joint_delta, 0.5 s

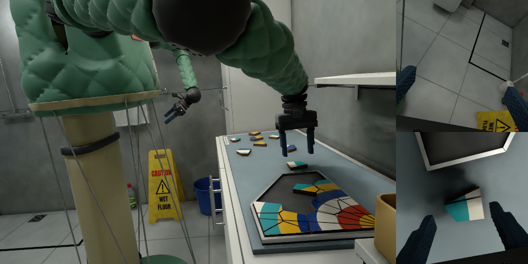R joints 68 42 -95 110 -115 80 -26, 669 -136 67, 3 -5 -100, -99 -13 -3, 67. L joints 7 97 -72 141 91 -77 63, 64 433 122, -82 -14 -55, -29 94 20, 110. Torso joints 859. Camera 515 -878 305, -20 96 -20, 98 18 -11

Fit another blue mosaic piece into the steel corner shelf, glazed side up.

R481504510485516471501500
